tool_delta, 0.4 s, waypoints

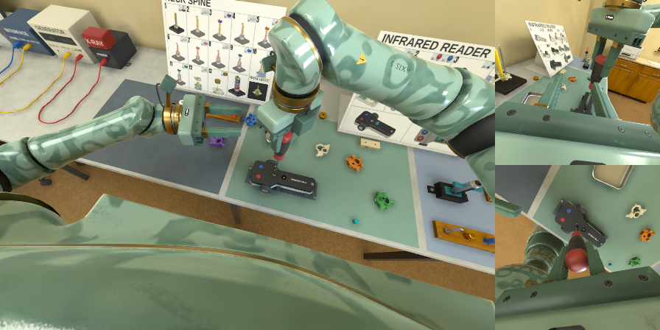R 77 349 231, 3 100 -3, 80 -1 60, 28. L -26 348 287, 100 8 2, 1 2 -100, 50. Base. Camera 1361, 0 89 45, 100 0 0

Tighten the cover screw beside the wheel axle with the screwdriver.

R501499494500503482472 L500499500500500500500 B500500500
